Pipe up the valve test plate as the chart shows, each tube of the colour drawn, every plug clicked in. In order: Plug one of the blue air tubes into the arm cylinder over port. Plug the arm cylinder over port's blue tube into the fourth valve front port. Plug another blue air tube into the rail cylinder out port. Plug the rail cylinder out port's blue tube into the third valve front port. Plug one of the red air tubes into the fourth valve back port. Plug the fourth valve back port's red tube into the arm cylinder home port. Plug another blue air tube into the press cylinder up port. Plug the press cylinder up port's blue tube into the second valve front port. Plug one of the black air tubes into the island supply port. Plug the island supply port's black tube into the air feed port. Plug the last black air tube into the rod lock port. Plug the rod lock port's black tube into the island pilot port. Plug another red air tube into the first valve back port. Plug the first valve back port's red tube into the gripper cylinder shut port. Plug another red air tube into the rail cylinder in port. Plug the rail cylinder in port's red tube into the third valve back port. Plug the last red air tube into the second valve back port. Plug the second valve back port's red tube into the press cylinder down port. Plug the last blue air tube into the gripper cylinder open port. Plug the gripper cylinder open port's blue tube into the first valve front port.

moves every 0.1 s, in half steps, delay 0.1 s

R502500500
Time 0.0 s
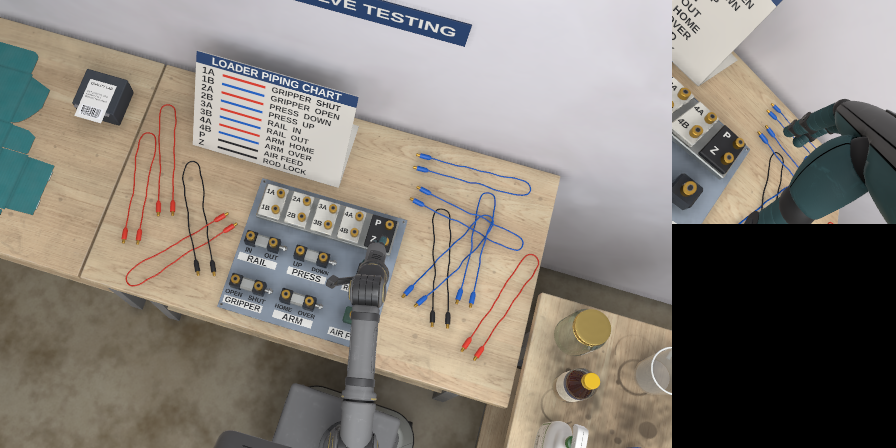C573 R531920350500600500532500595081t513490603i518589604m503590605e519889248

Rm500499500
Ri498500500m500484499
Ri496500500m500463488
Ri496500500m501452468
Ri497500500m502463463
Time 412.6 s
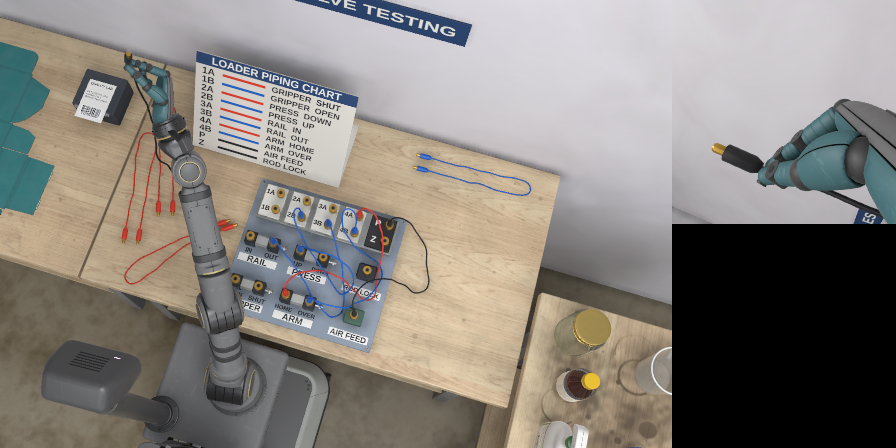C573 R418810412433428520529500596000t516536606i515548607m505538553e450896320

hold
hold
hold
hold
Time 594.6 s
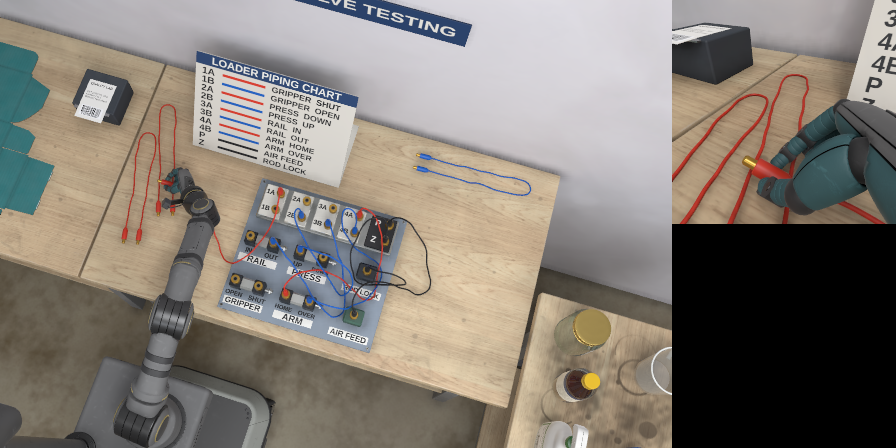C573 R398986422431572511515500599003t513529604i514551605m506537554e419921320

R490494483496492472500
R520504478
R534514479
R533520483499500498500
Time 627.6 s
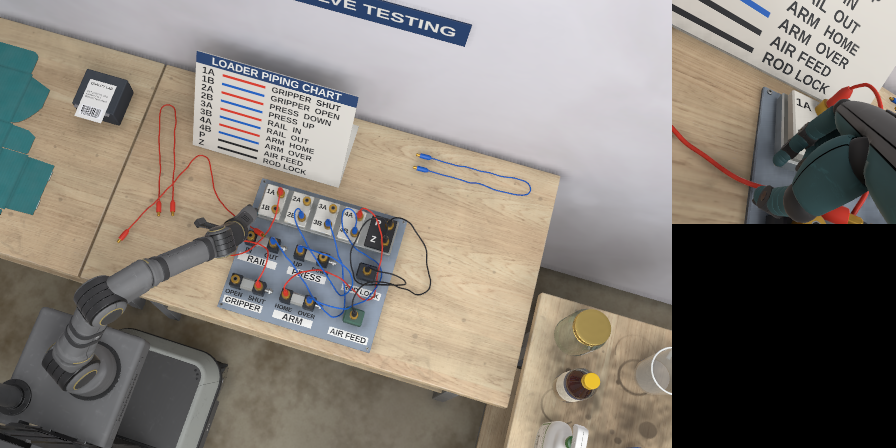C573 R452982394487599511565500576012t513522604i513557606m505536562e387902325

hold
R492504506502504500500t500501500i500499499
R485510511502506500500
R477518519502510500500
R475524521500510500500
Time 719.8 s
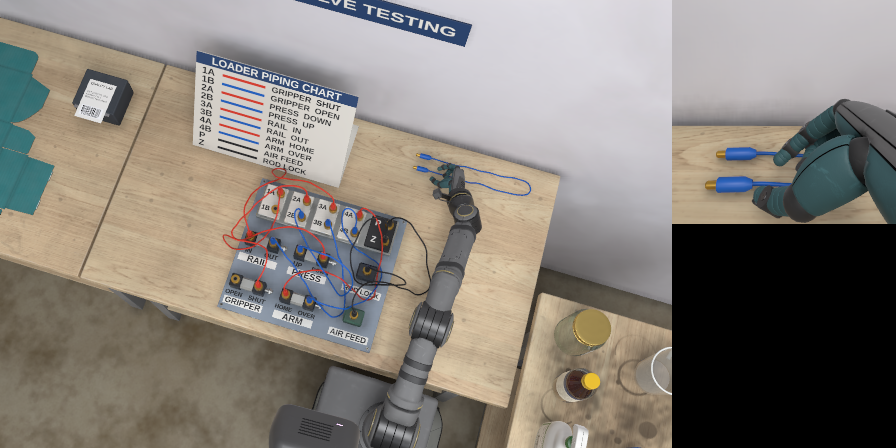C573 R580983427444571542560500580013t513522604i513557605m505537563e564926316

R500500500
hold
R495502503
R487506509502500500500
R479514518
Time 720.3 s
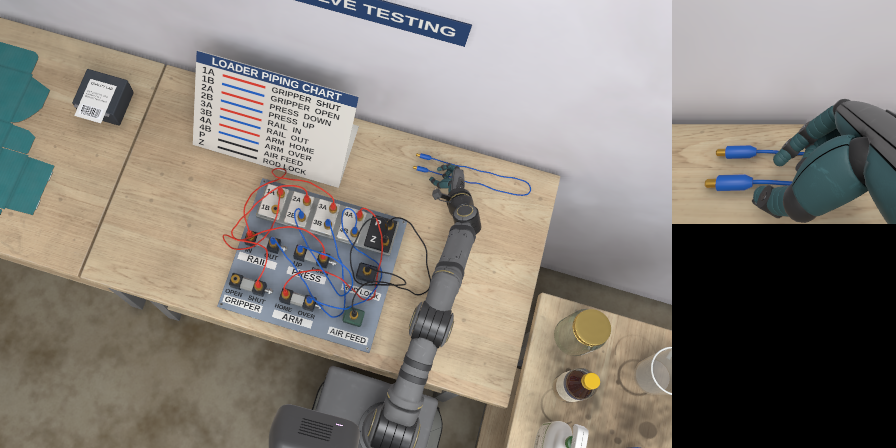C573 R579984427444571542560500580013t513522604i513557605m505537563e564927316

R472520524
R469526527
R467530527
R472532522
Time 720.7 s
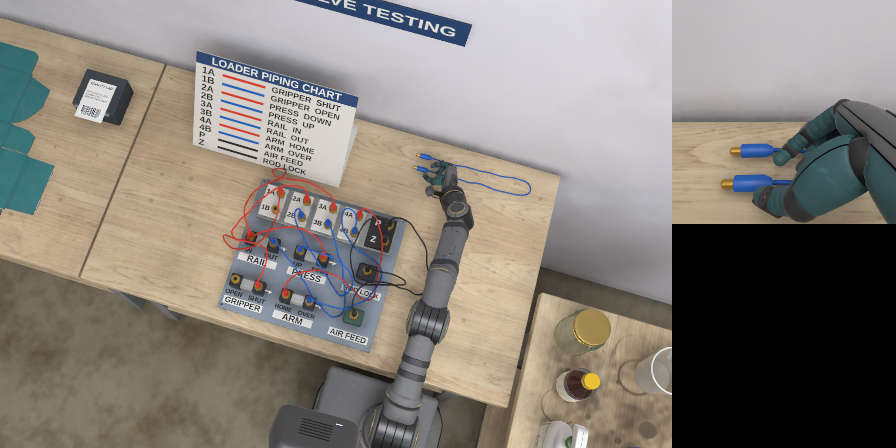C573 R575987431443571542560500580013t513522604i513557605m505537563e563930318

R480526514
R488518507
hold
hold
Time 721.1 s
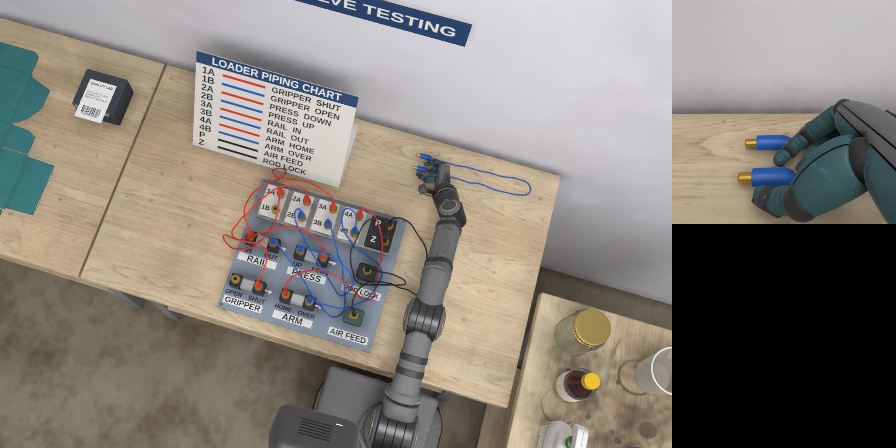C573 R572991433443571543560500580013t513522604i513557605m505537563e561934321

hold
Rt499504500i500495500
hold
Rt499504500
Rt499505500i500495500
Ri500495500
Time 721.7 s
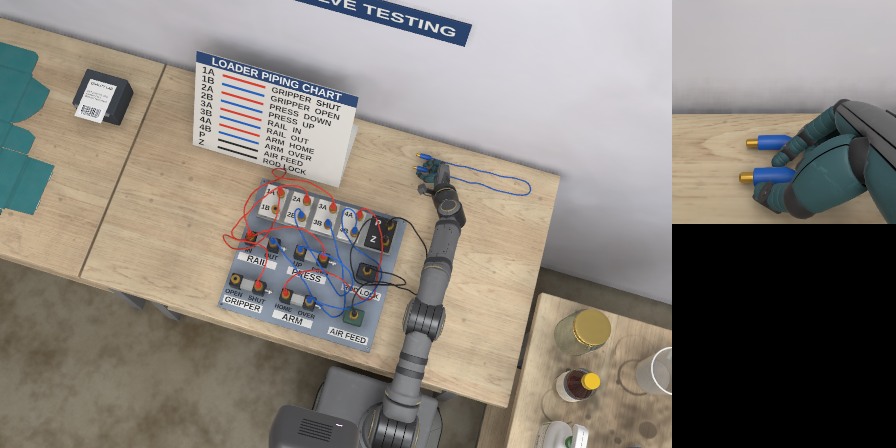C573 R572991433443570543560500580008t514525605i513554605m505537563e561935321

Rt499505500i501494500
Rt499502499i500496499
R500504500500500502500t500506498i501493497m500500498
Rt500508497i501492497m501500497
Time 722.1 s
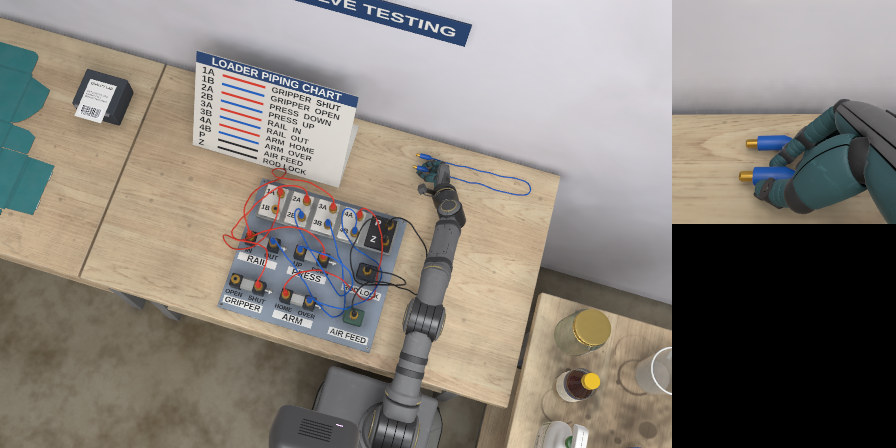C573 R572991433443570543560499580005t514527605i513551606m505537563e561935321

Rt500509497i501491497
Ri501493498m500500497
Rm500500497
R500504498
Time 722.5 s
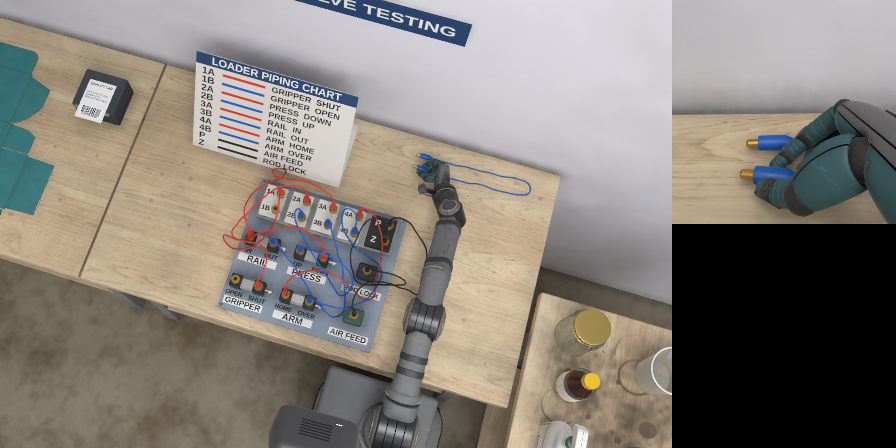C573 R572991434443570543560500580004t514527604i513550605m505537559e561935321

hold
Rt499508498m500500497
hold
R500500498
R500482498m500500498
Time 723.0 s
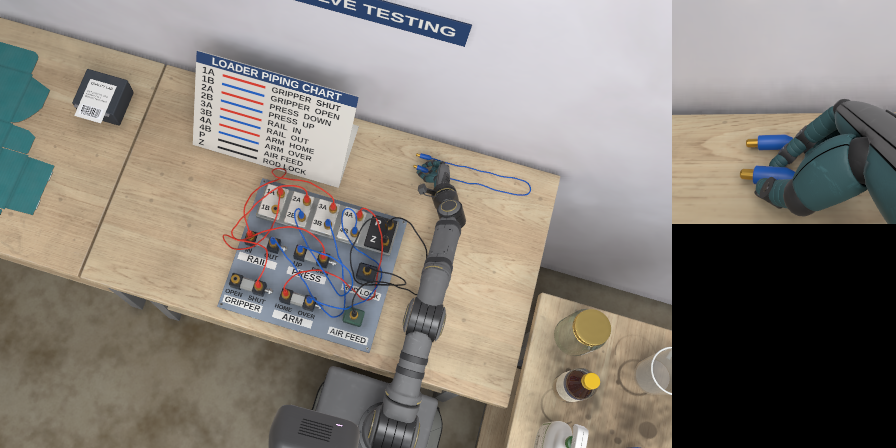C573 R572991434443570543560500580004t514527604i513550605m505537555e561935321

R500456500
R500422500500502500500t500507498
R495400497500506500500t500505499i500496499
R471396485498520500500m500500502e438418475
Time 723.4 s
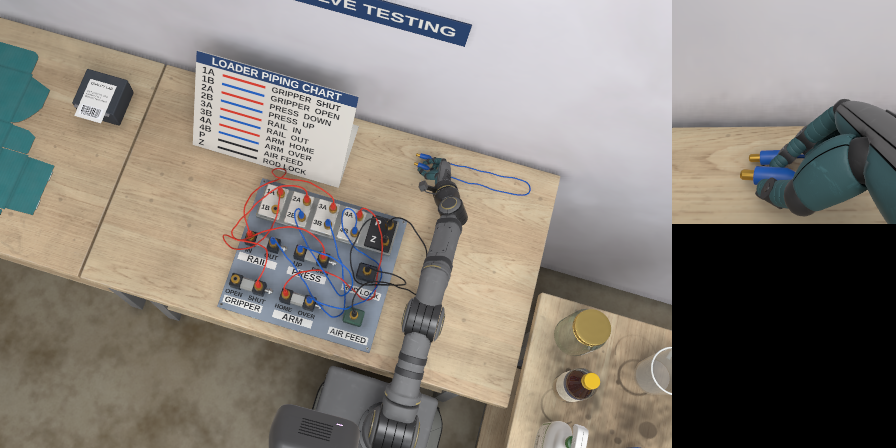C573 R572984434443570543560500580004t513527604i513550605m506537554e560932320

R445412470498534500500e406402463
R429468460498546500500i501495499m500500503e390414463
R432526459500548498500e397450473
R454578470500538498500t501506498i501493498m500500501e442488492
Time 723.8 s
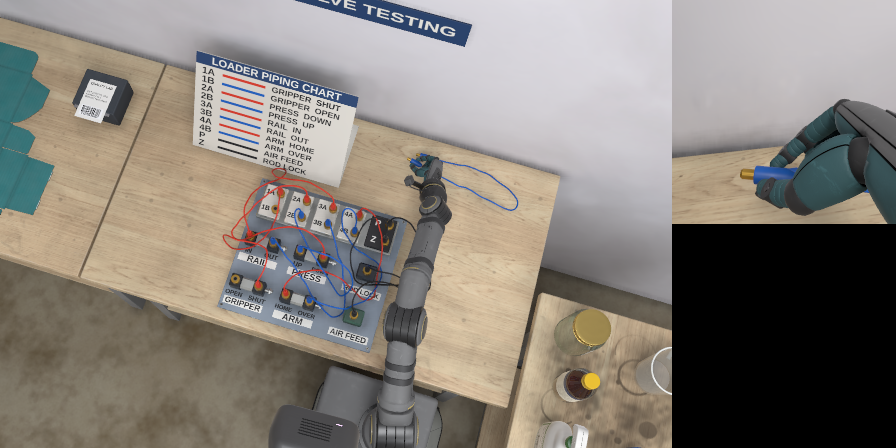C573 R563972430452571552573501568004t513527605i513551606m506537556e549919315

R475600484t501507498i501492498m500500499
R494596492498510500500t501506498i501493498
R501576496t500505499i501495499
R500544498m500500501
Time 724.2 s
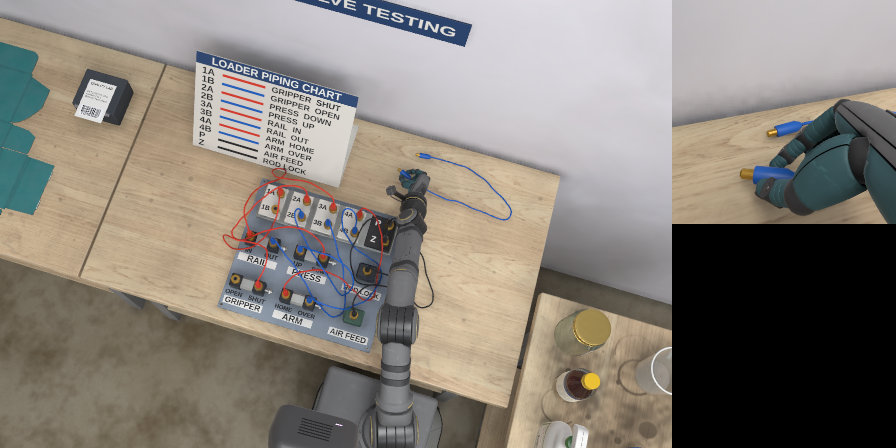C573 R559985427460571558582500558004t514527604i513550606m506537556e545918315

hold
hold
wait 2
Rt500502499i500497499
Rt500499500i500499500
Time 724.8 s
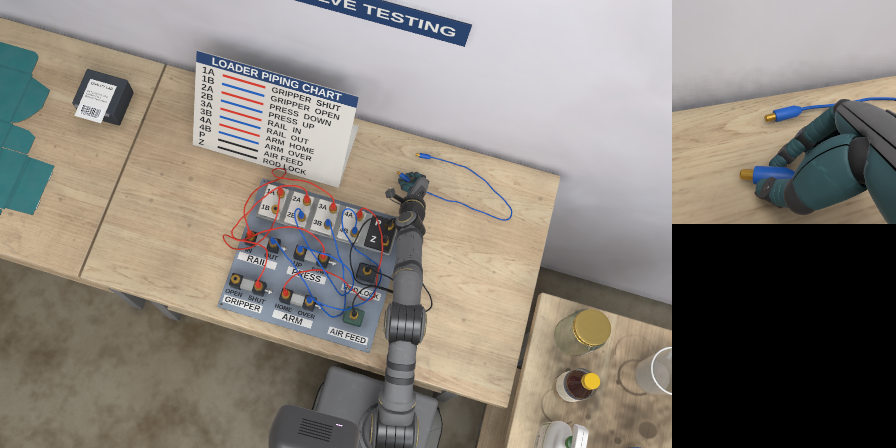C573 R559991427460571558582500557004t514527605i513551606m506537557e549920316

Ri500501500
Rt500499500i500502500
Rt500498500i500503500
Rt500497500i500504500
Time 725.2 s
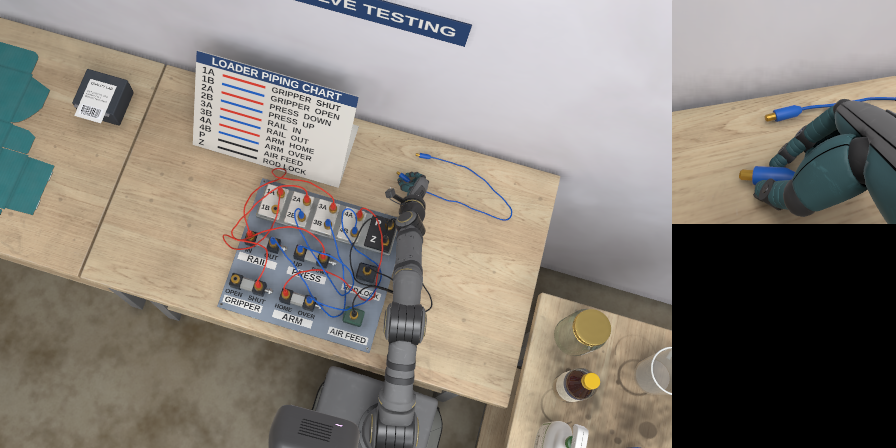C573 R559991427460571558582500557006t514526605i514551606m506537557e549920316

Rt499494500i499508500m500500502
Rt499494500m500499503
Rt499494499i499507499m500499503
Rt499496499i499504499m500499503
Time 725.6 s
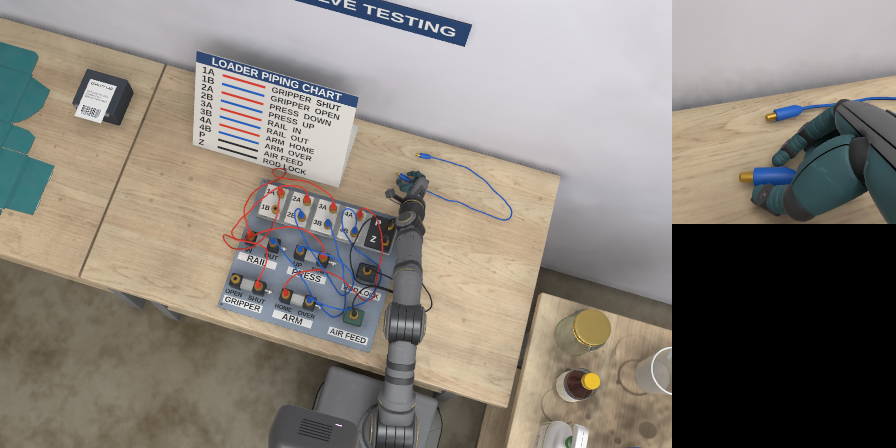C573 R559991427460571558582500557013t514521605i513557606m506537559e549920316

Rt499497500m500500502
Rt499501500i499500500m500501502
Rt500507500i501495500m500501500
R502498500t500509499i501493499m500500497
R502486500
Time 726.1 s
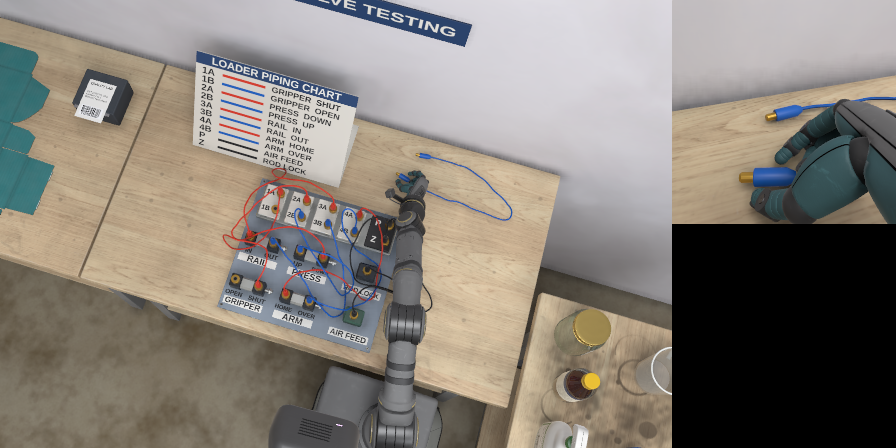C573 R559991427460571558582500557015t513520604i513558605m506537562e549920316

R502464500t499505499i500495499
R502434500502500500500t500503500m500500497
R502406499504496501500t499500500i500500501
R516392492505488505500t500501500i500499500m500500497
